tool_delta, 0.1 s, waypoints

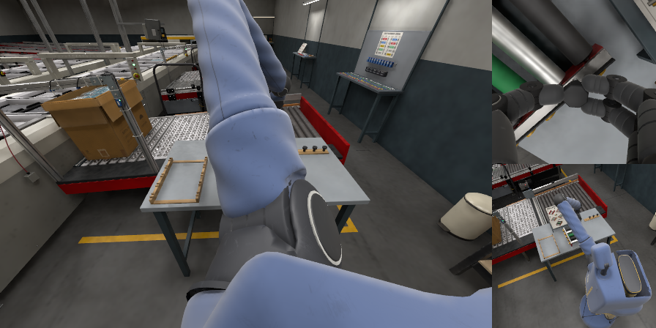R 141 542 852, 0 100 -1, 71 0 70, 18, tips 0 -22 158, 15 18 160, -15 19 160. Base. Head -74 37. Camera 654, 0 60 80, 100 0 0

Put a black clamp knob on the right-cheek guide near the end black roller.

R499500503500501476485t500516492i500486492m500485492 B500500500 E504501
